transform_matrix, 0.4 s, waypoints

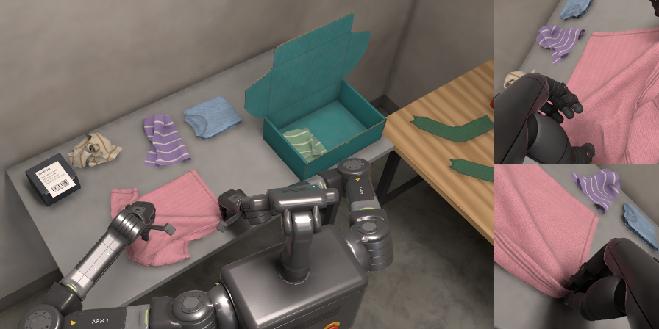R 414 -26 23, 8 1 -100, 98 17 9, 0, tips 15 39 125, 22 49 125, 4 48 126, -12 47 121, -28 49 109. L 419 216 110, 3 -1 -100, -87 49 -4, 41, tips 15 -19 124, 21 -75 125, 4 -75 126, -13 -76 122, -27 -78 110. Base. Camera -451 368 1560, 53 -28 -80, -42 -91 3
right matrix: -0.172 0.981 0.085 0.414 0.985 0.172 0.012 -0.026 -0.003 0.085 -0.996 0.023; gripper: 0.000; thumb: 0.015 0.039 0.125; index: 0.022 0.049 0.125; middle: 0.004 0.048 0.126; ring: -0.012 0.047 0.121; little: -0.028 0.049 0.109
left matrix: -0.490 -0.871 0.035 0.419 -0.872 0.490 -0.014 0.216 -0.005 -0.037 -0.999 0.110; gripper: 0.041; thumb: 0.015 -0.019 0.124; index: 0.021 -0.075 0.125; middle: 0.004 -0.075 0.126; ring: -0.013 -0.076 0.122; little: -0.027 -0.078 0.110
base: 0.000 0.000 0.000

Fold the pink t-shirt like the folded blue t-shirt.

right matrix: -0.178 0.980 0.086 0.414 0.984 0.178 0.013 -0.026 -0.003 0.086 -0.996 0.023; thumb: 0.023 0.084 0.096; index: 0.018 0.023 0.111; middle: 0.005 0.033 0.117
left matrix: -0.297 -0.954 0.037 0.386 -0.955 0.297 -0.007 0.197 -0.004 -0.037 -0.999 0.101; thumb: 0.015 -0.019 0.125; middle: 0.004 -0.076 0.126
base: 0.000 -0.001 -0.001
